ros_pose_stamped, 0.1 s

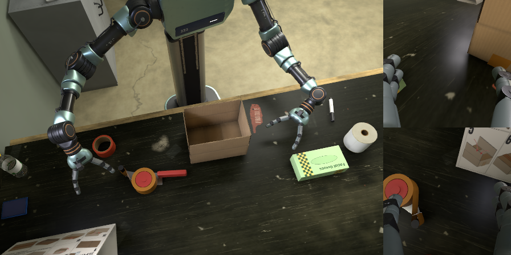R 553 -635 197, 55 10 -83, 17 -98 -1, 126, tips 0 -75 146, 12 74 147, -12 74 146. L 632 177 87, 33 -87 -37, -93 -36 1, 126, tips 0 76 145, 12 -74 147, -12 -74 147. Base. Camera 1070 -364 1318, -46 13 -88, 37 93 -5
right_pose: {position: {x: 0.5534, y: -0.6348, z: 0.1968}, orientation: {x: -0.952, y: -0.083, z: -0.292, w: 0.028}}
right_gripper: {position: 0.1261}
right_thumb: {thumb_x: 0.0000, thumb_y: -0.0750, thumb_z: 0.1455}
right_index: {index_x: 0.0115, index_y: 0.0739, index_z: 0.1465}
right_middle: {middle_x: -0.0115, middle_y: 0.0744, middle_z: 0.1465}
left_pose: {position: {x: 0.6322, y: 0.1772, z: 0.0866}, orientation: {x: 0.685, y: -0.467, z: 0.460, w: 0.319}}
left_gripper: {position: 0.1261}
left_thumb: {thumb_x: 0.0000, thumb_y: 0.0755, thumb_z: 0.1452}
left_index: {index_x: 0.0115, index_y: -0.0738, index_z: 0.1466}
left_middle: {middle_x: -0.0115, middle_y: -0.0737, middle_z: 0.1466}
base: {forward: 0.0000, left: 0.0000, turn_left: 0.000}

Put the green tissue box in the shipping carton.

right_pose: {position: {x: 0.5531, y: -0.6342, z: 0.1975}, orientation: {x: -0.952, y: -0.083, z: -0.292, w: 0.028}}
right_thumb: {thumb_x: 0.0000, thumb_y: -0.0744, thumb_z: 0.1459}
right_index: {index_x: 0.0115, index_y: 0.0734, index_z: 0.1470}
right_middle: {middle_x: -0.0115, middle_y: 0.0739, middle_z: 0.1470}
left_pose: {position: {x: 0.6321, y: 0.1772, z: 0.0870}, orientation: {x: 0.684, y: -0.467, z: 0.460, w: 0.319}}
left_thumb: {thumb_x: 0.0000, thumb_y: 0.0751, thumb_z: 0.1452}
left_index: {index_x: 0.0115, index_y: -0.0741, index_z: 0.1464}
left_middle: {middle_x: -0.0115, middle_y: -0.0733, middle_z: 0.1471}
base: {forward: -0.0207, left: 0.0102, turn_left: 0.102}
